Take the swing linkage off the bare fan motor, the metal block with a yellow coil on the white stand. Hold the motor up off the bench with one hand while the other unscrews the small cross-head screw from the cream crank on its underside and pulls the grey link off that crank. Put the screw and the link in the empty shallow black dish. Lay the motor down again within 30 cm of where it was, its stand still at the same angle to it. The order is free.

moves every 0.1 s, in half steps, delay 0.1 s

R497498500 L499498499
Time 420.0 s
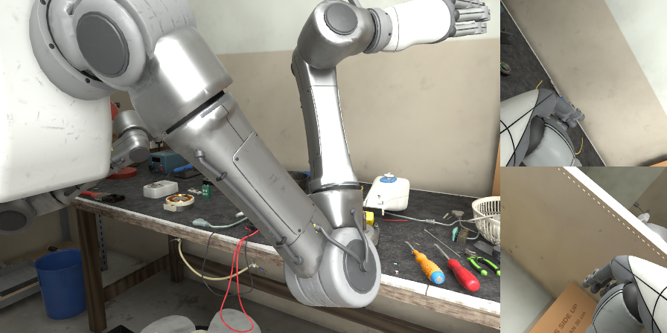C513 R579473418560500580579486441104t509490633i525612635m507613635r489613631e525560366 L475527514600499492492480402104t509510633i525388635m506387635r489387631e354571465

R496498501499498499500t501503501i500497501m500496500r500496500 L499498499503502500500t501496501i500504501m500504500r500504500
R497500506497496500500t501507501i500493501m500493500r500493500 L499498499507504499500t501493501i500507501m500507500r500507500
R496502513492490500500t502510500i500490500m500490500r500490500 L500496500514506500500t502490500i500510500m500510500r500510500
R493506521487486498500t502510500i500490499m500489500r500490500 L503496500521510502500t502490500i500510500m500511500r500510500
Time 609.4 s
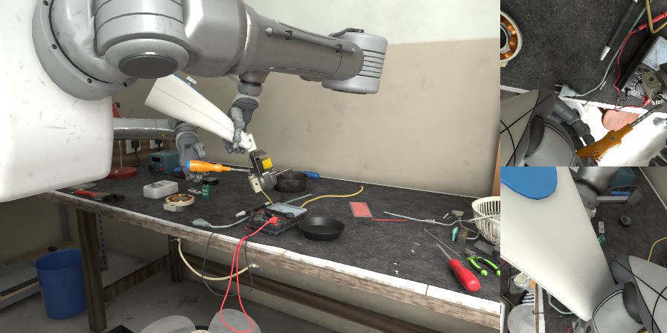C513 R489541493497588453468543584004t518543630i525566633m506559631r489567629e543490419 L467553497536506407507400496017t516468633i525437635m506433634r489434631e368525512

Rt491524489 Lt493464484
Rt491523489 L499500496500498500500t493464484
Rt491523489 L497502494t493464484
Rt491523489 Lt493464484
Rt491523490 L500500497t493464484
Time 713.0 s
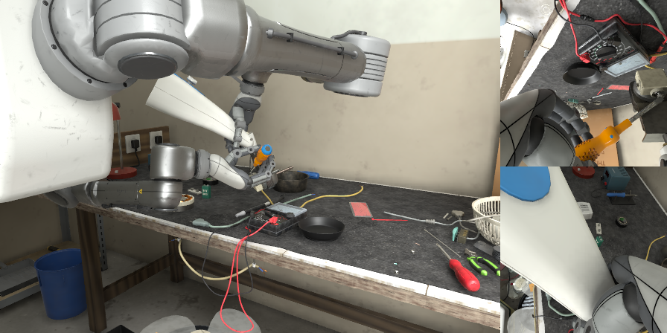C513 R489540493493589454470542586003t518543630i525565633m506559631r489566629e544491418 L506543474572460556441422522022t515471633i525434635m507432634r489433630e381560482

Rt491523489 L482498496506516500500t493462484
Rt491523489 L480496497506514500500t493462484
Rt491523490 L482492496504512501500t493462484
Rt491523490 L486488494503508500500t493462484
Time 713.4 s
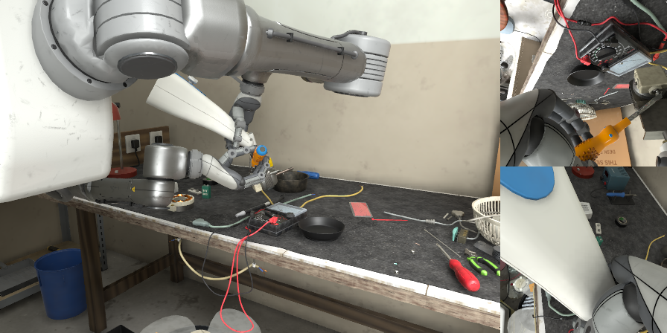C513 R489540493493589454470542586003t518543630i525565633m506559631r489566629e544491418 L503543473578459548443421525022t515470633i525434635m507432634r490433631e376557487

Rt491523490 L482490496506514500500t493462484r500506498
Rt491523489 L475496494508522500500t493462484
Rt491523489 L465502495511532503500t493462484
Rt491523489 L460506497511536503500t493462484
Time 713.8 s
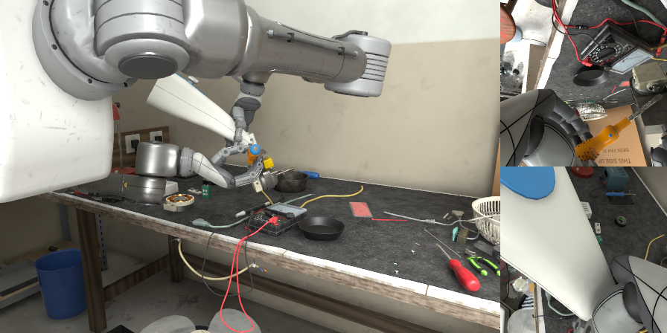C513 R489540493493589454471542586003t518543630i525565633m506559631r489566629e544491417 L499542472583458536447420528022t515470633i525434635m507432634r490432631e370553492

Rt491523490 L459510501514538503500t493462484
Rt491523490 L459510504514538503500t493462484
Rt491523490 L460510508514540503500t493462484
Rt491523489 L462510509514540503500t493462484
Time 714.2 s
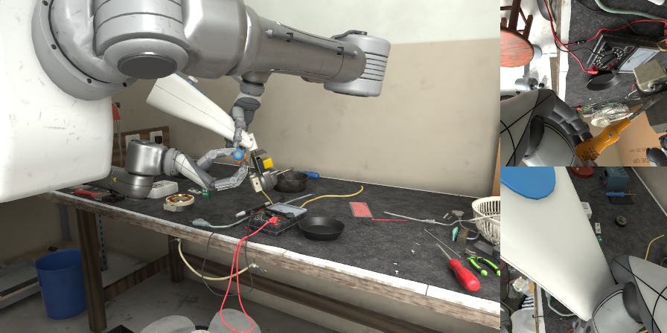C513 R489540493493589454471542586003t518543630i525565633m506559631r489566629e544491417 L491544471590458510458416533022t515470633i525434635m507432634r490432631e357543500

Rt491523489 L463508511514540503500t493462484
Rt491523490 L464508515514538503500t493462484
Rt491523490 L464508518514538503500t493462484
Rt491523490 L467508521514540503500t493462484
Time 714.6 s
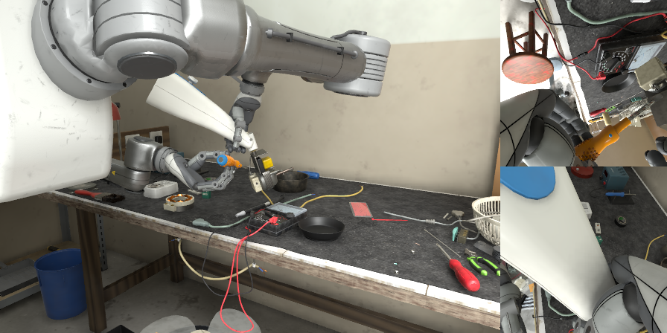C513 R489540493493589454471542586003t518543630i525565633m506559631r489566629e544491417 L484547473590461481469412536022t515470633i525434635m507432634r490432631e347534504

Rt491523489 L469506522513540502500t493462484
Rt491523489 L470504524513538502500t493462484
Rt491523490 L471504525514538503500t493462484
Rt491523490 L474504528514538503500t493462484
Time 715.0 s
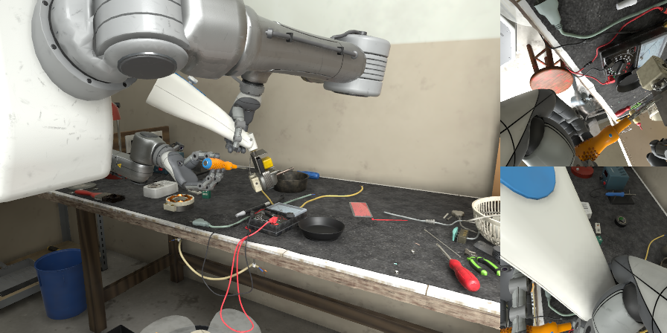C513 R489540493493589454471542586003t518543630i525565633m506559631r489566629e544491417 L477548477582465454480408535022t515470633i525434635m507432634r490432631e345528508

Rt491523490 L478504529514538503500t493462484
Rt491523489 L480504531514540503500t493462484e542462526
Rt491523489 L484502532514540503500t493462484e551460526
Rt491523490 L485500534514538503500t493462484
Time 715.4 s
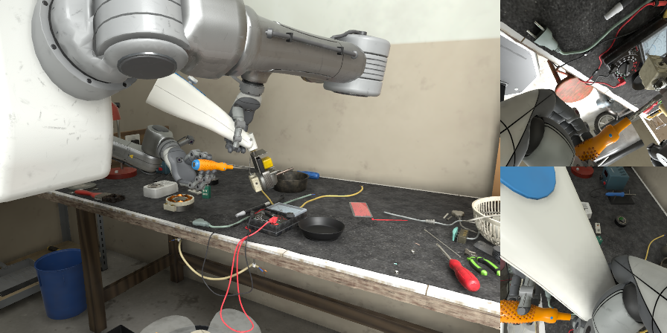C513 R489540493493589454471542586003t518543630i525565633m506559631r489566629e544491417 L472550481569471434490405531022t515470633i525434635m507432634r490432631e349520513

Rt491523490 L488500534514538503500t493462484
Rt491523490 L491500534514540503500t493462484
Rt491523489 L494500531514538503500t493462484
Rt491523489 L495498530513534502500t493462484
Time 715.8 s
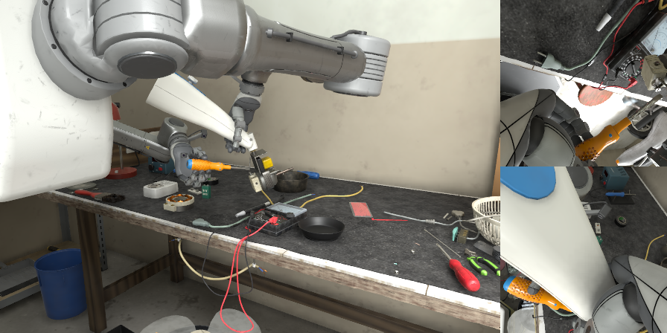C513 R489540493493589454471542586003t518543630i525565633m506559631r489566629e544491417 L468551489546480413500402522022t515470633i525434635m507432634r490432631e360513517

Rt491523490 L497496520510524502500t493462484
Rt491523490 L500496508t493462484
Rt491523490 Lt493462484
Rt491523489 L500496497500502500500t493462484
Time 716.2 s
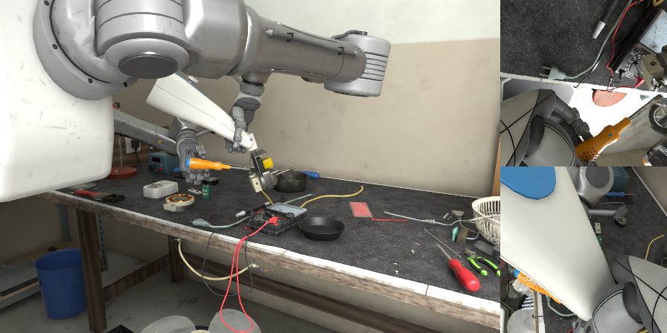C513 R489540493493589454471542586003t518543630i525565633m506559631r489566629e544491417 L468551493534485407504402517022t515470633i525434635m507432634r490432631e369510518

Rt491523489 Lt493462484m500511495
Rt491523490 L499498496t493462484
Rt491523490 Lt493462484
Rt491523490 L500498497t493462484
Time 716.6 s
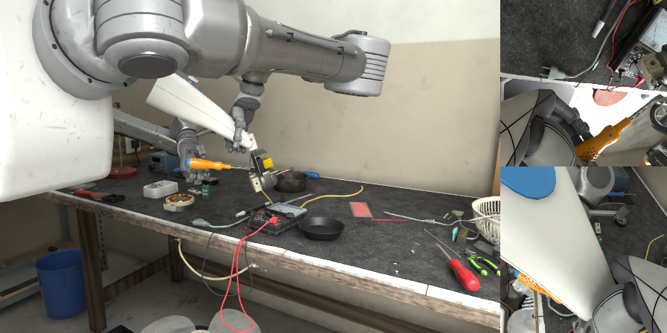C513 R489540493493589454471542586003t518543630i525565633m506559631r489566629e544491417 L468551492533485407504402517022t515470633i525434635m507432634r490432631e370510518

Rt491523489 L500498500t493462484
Rt491523489 Lt493462484
Rt491523490 Lt493462484
Rt491523490 L500498497t493462484
Rt491523490 L500500497t493462484
Rt491523489 L500502497t493462484
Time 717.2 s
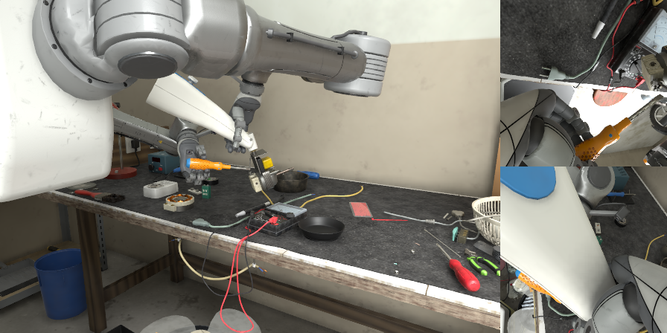C513 R489540493493589454471542586003t518543630i525565633m506559631r489566629e544491417 L468552493533485407504402517022t515470633i525434635m507432634r490432631e370510518

Rt491523489 L500502497t493462484
Rt491523490 Lt493462484r499507497
Rt491523490 Lt493462484
Rt491523490 Lt493462484m499510496
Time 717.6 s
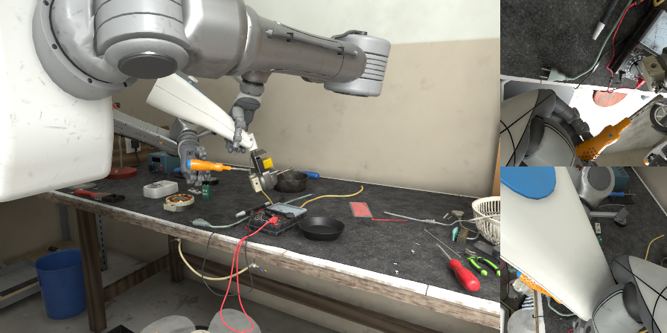C513 R489540493493589454471542586003t518543630i525565633m506558631r489566629e544491417 L468552493533485407504402517022t515471633i525434635m507432634r489433631e370511518

Rt491523489 Lt493462484r500506498
Rt491523489 Lt493462484
Rt491523490 L499498499t493462484
Rt491523490 L497498503501500501500t493462484
Rt491523490 L499500504t493462484
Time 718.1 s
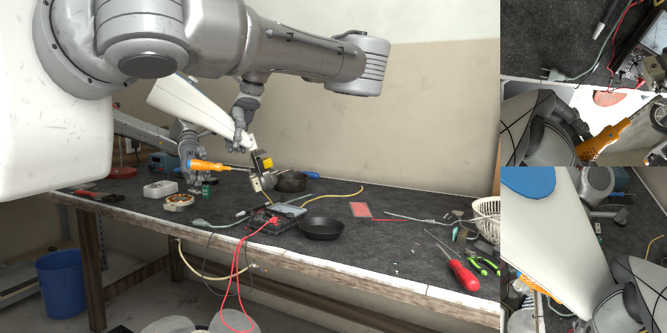C513 R489540493493589454471542586003t518543630i525565633m506558631r489566629e544491417 L468552493533485407504402517022t515470633i525434635m507432634r489433630e370511518

Rt491523489 L500500500t493462484
Rt491523489 L500502497t493462484
Rt491523490 Lt493462484
Rt491523490 L500500497t493462484
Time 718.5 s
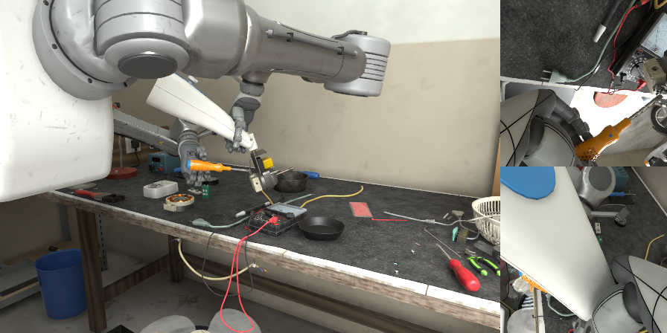C513 R489540493493589454471542586003t518543630i525565633m506558631r489566629e544491417 L468553494533486407505401517022t515471633i525434635m507432634r489433630e371511518

Rt491523490 L500502497t493462484
Rt491523489 Lt493462484
Rt491523489 L500502497t493462484i498515494
Rt491523490 Lt493462484
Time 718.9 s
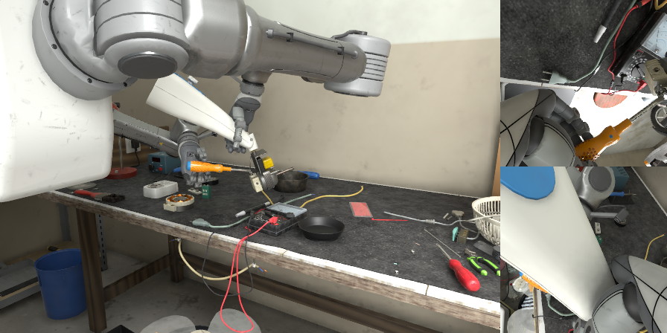C513 R489540493493589454471542586003t518543630i525565633m506558631r489566629e544491417 L468554494533486407504401517022t515471633i525434635m507432634r489432631e371511518

Rt491523490 Lt493462484
Rt491523490 Lt493462484
Rt491523489 Lt493462484
Rt491523489 Lt493462484
Rt491523490 L502498490499494501500t493462484
Rt491523490 L503498480496486499500t493462484
Rt491523490 L503500472493476498500t493462484
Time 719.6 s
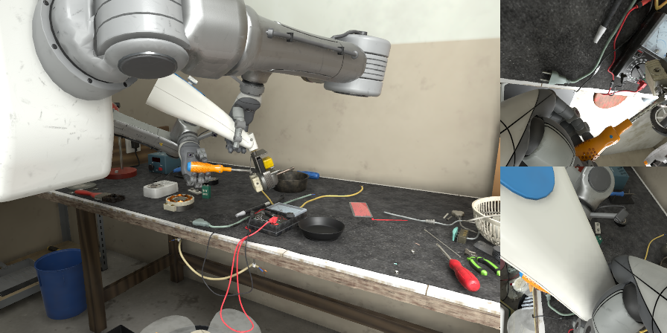C513 R489540493493589454471542586003t518543630i525565633m506558631r489566629e544491417 L468554494535486407504402517022t515471633i525434635m507432634r489432631e371511518

Rt491523489 L503500466490470498500t493462484
Rt491523489 L506498463487466498500t493462484
Rt491523490 L510496462486462497500t493462484i498514495e449526485
Rt491523490 L513496462486462497500t493462484
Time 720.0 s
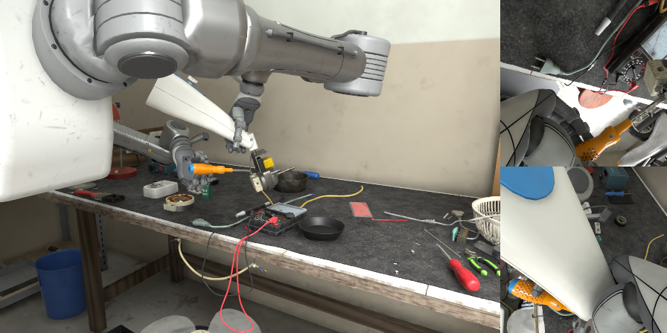C513 R489540493493589454471542586003t518543630i525565633m506558631r489566629e544491417 L470554488551479417498403523022t515471633i525434635m507432634r489432631e360516516

Rt491523490 L516494462487462498500t493462484
Rt491523489 L519494462486462500500t493462484
Rt491523489 L519494465484462498500t493462484
Rt491523490 L520492466486462497500t493462484
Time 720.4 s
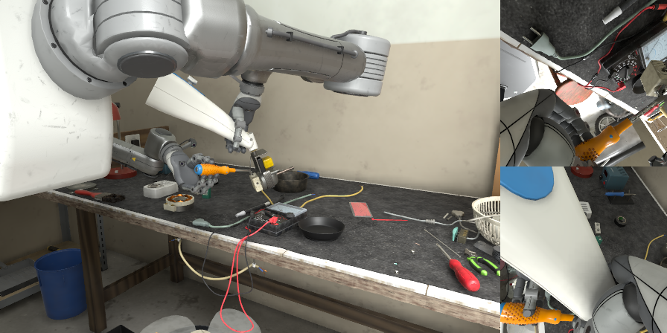C513 R489540493493589454471542586003t518543630i525565633m506558631r489566629e544491417 L475553481571471436489405530022t515471633i525434635m507432634r489432631e351522512

Rt491523490 L523492469487464498500t493462484
Rt491523490 L526490469487464498500t493462484
Rt491523489 L529490472486462497500t493462484
Rt491523489 L529490472486462497500t493462484
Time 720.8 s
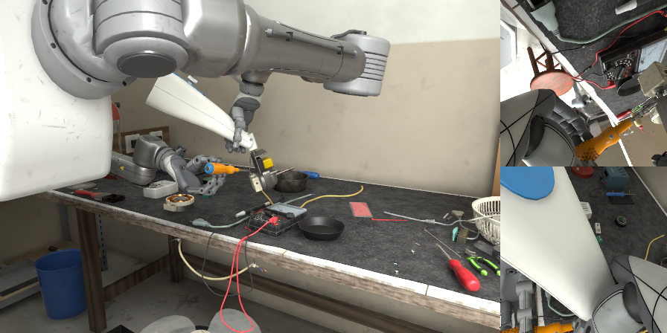C513 R489540493493589454471542586003t518543630i525565633m506558631r489566629e544491417 L480551476584465459478409535022t515471633i526434635m507432634r489432631e346530507

Rt491523490 L530490474486462497500t493462484
Rt491523490 L533488476486464497500t493462484
Rt491523490 L534488481486464497500t493462484
Rt491523489 L534488483487462498500t493462484
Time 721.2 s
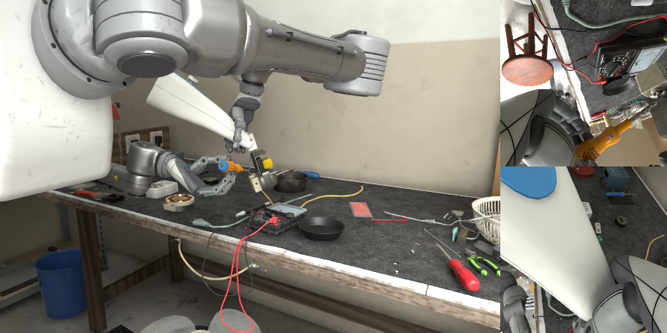C513 R489540493493589454471542586003t518543630i525565633m506558631r489566629e544491417 L487549473591460487466413536022t515471633i526434635m507432634r489432631e348538502

Rt491523489 L533488485487462498500t493462484
Rt491523489 L536484488486464497500t493462484e551544472
Rt491523490 L537486489486464497500t493462484
Rt491523490 L535486493486462497500t493462484
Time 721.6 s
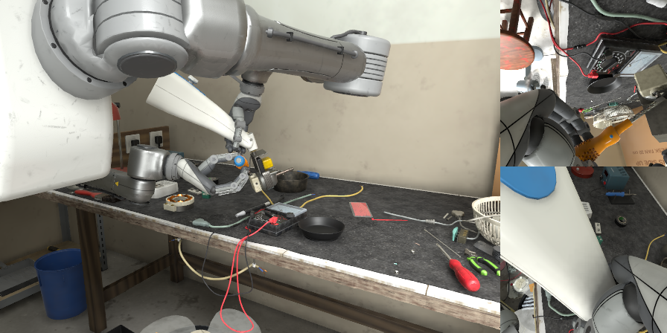C513 R489540493493589454470542586003t518543630i525565633m506558631r489566629e544491418 L494547472590458514456417533022t515471633i526434635m507432634r489432631e357546498

Rt491523490 L535486496487462498500t493462484
Rt491523489 L535486499487462498500t493462484
Rt491523489 L534486500489464497500t493462484i498515494
Rt491523490 L530486502489468497500t493462484
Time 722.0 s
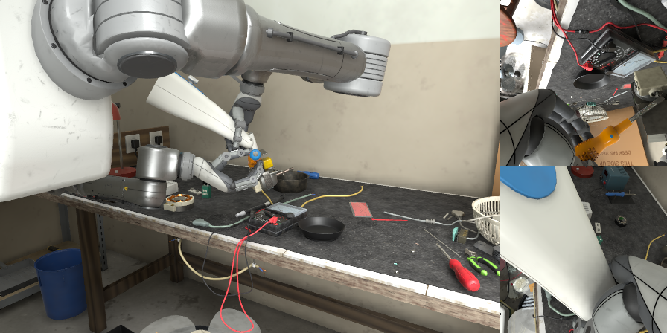C513 R489540493493589454470542586003t518543630i525565633m506558631r489566629e544491418 L501544473582459541446420527022t515471633i526434635m507432634r489432630e370555489

Rt491523490 L524488502489474497500t493462484
Rt491523490 L516490502493482498500t493462484
Rt491523489 Lt493462484
Rt491523489 Lt493462484
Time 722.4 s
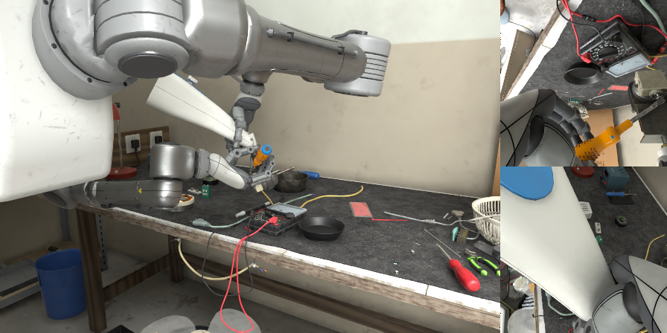C513 R489540493493589454470542586003t518543630i525565633m506558631r489566629e544491418 L506543474572461557440423523022t515471633i526434635m507432634r489433630e381561481

Rt491523489 Lt493462484
Rt491523489 Lt493462484
Rt491523490 Lt493462484
Rt491523490 L497498497500502500500t493462484
Rt491523489 L490500496503508500500t493462484
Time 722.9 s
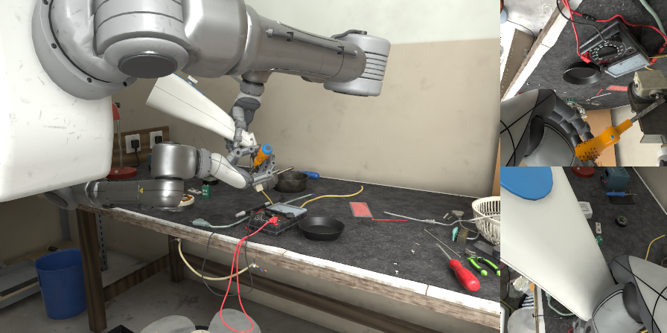C513 R489540493493589454470542586003t518543630i525565633m506558631r489566629e544491418 L506542474571461558440423522021t515471633i526434635m507432634r489433630e381561481

Rt491524489 L482498496506514500500t493462484
Rt491523489 L479496495506516500500t493462484
Rt491523489 L482492496506514500500t493462484
Rt491523489 L486490494503508500500t493462484r501506498
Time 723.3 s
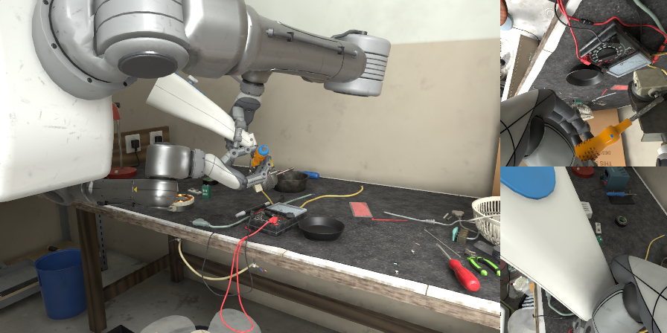C513 R489540493493589454470542586003t518543630i525565633m506558631r489566629e544491418 L504543474576460552442422524022t515471633i526434635m507432634r489433630e376558485

Rt491523490 L486490494503508500500t493462484
Rt491523490 L477494494507518502500t493462484
Rt491523490 L468500495510528502500t493462484
Rt491523489 L460504497511534503500t493462484
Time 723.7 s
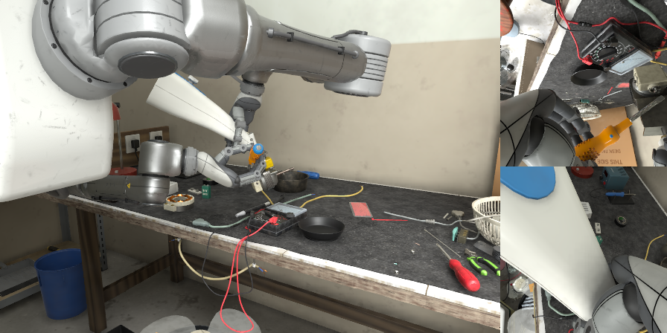C513 R489540493493589454471542586003t518543630i525565633m506558631r489566629e544491417 L501541472581459543445421527022t515471633i526434635m507432634r490432630e371555489

Rt491523489 L460508499514538503500t493462484
Rt491523489 L460508502514538503500t493462484
Rt491523490 L460510505514538503500t493462484
Rt491523490 L462510507514540503500t493462484
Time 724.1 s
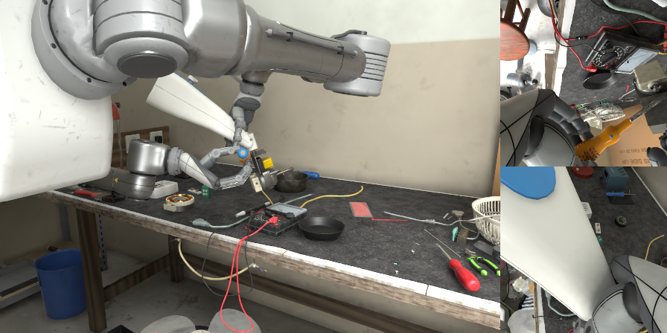C513 R489540493493589454471542586003t518543630i525565633m506558631r489566629e544491417 L493543471589459518455417533022t515471633i526434634m507432634r490432630e358545499

Rt491523490 L463510511514540503500t493462484
Rt491523489 L464510515513538502500t493462484
Rt491523489 L464508515513538502500t493462484
Rt491523489 L464508518514540503500t493462484
